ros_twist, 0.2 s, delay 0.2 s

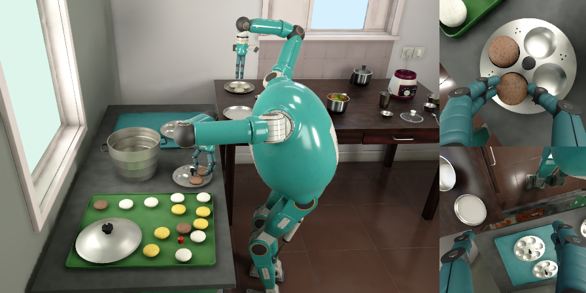R 245 -365 331, 0 0 -100, 0 100 0, 126, tips 0 -75 146, 12 74 147, -12 74 147. L 353 122 31, 9 32 -94, 87 -48 -8, 46, tips 0 32 145, 12 -29 146, -12 -34 147. Base. Camera 52 1617 1046, 13 -85 -51, -99 -16 2

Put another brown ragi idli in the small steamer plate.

right_twist: {linear: {x: 0.000, y: 0.000, z: 0.000}, angular: {x: 0.00, y: 0.00, z: 0.00}}
right_gripper: {position: 0.126}
right_thumb: {thumb_x: 0.000, thumb_y: 0.000, thumb_z: 0.000}
right_index: {index_x: 0.000, index_y: 0.000, index_z: 0.000}
right_middle: {middle_x: 0.000, middle_y: 0.000, middle_z: 0.000}
left_twist: {linear: {x: 0.000, y: 0.000, z: 0.000}, angular: {x: 0.00, y: 0.00, z: 0.00}}
left_gripper: {position: 0.056}
left_thumb: {thumb_x: 0.000, thumb_y: 0.006, thumb_z: 0.000}
left_index: {index_x: 0.000, index_y: 0.000, index_z: 0.000}
left_middle: {middle_x: 0.000, middle_y: 0.000, middle_z: 0.000}
cmd_vel: {linear: {x: 0.000, y: 0.000}, angular: {z: 0.00}}
